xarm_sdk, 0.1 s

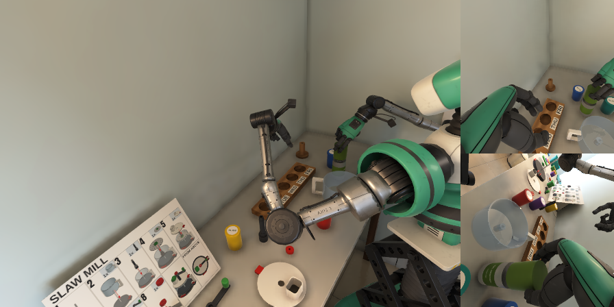R 443 1 1031, 39 15 -91, -36 93 0, 48, tips 14 15 124, 24 78 125, 5 79 125, -10 43 56, -22 42 51. L 422 280 1165, -12 -48 -87, -96 27 -1, 34, tips 15 -23 124, 24 -71 125, 6 -71 125, -10 -40 66, -22 -39 60. Base. Camera -343 732 1692, 81 -23 -53, -35 -92 -14
right.set_servo_cartesian([443.3, 0.7, 1031.5, -179.9, 24.9, -158.6])
right.set_gripper_position(425)
right.move_thumb(13.6, 15.3, 124.5)
right.move_index(23.7, 77.8, 125.5)
right.move_middle(5.5, 78.9, 125.2)
right.move_ring(-10.3, 43.2, 56.0)
right.move_little(-21.9, 41.5, 50.8)
left.set_servo_cartesian([421.6, 279.9, 1164.9, -179.4, -29.5, -105.8])
left.set_gripper_position(299)
left.move_thumb(15.1, -22.6, 124.3)
left.move_index(23.7, -71.3, 125.3)
left.move_middle(6.4, -71.3, 124.8)
left.move_ring(-9.7, -40.1, 65.8)
left.move_little(-21.6, -38.9, 59.7)
base.move(0.0, 0.0, 0.0)

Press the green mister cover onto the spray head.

right.set_servo_cartesian([443.5, 0.8, 1026.1, -179.9, 24.9, -158.6])
right.set_gripper_position(292)
right.move_thumb(17.6, 54.2, 112.5)
right.move_index(21.7, 57.8, 121.5)
right.move_middle(6.5, 58.9, 119.2)
right.move_ring(-10.7, 42.7, 55.5)
right.move_little(-21.5, 41.5, 50.8)
left.set_gripper_position(297)
left.move_thumb(15.2, -22.6, 124.6)
left.move_index(23.3, -71.4, 125.1)
left.move_middle(6.5, -71.4, 124.9)
left.move_ring(-9.7, -40.1, 66.2)
left.move_little(-20.9, -39.1, 59.6)
